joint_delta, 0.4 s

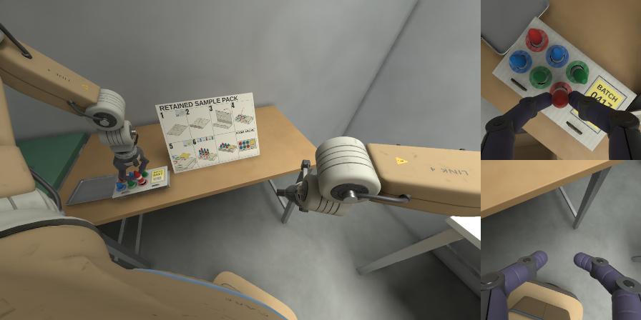R joints 96 -6 -100 99 -78 -29 -93, 422 10 126, 52 15 -84, 28 -96 1, 28, tips 0 -23 146, 0 22 146. L joints -33 131 -10 119 -43 -7 -52, 272 571 95, 4 33 -94, 100 -10 0, 14, tips 0 15 146, 0 -16 146. Torso joints 499. Base. Camera 94 39 570, 63 31 -71, 44 -90 0

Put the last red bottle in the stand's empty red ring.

R500500500500500500500501t500500500i500500500 L448483519482518475497486t500495498i500507497 B500500500
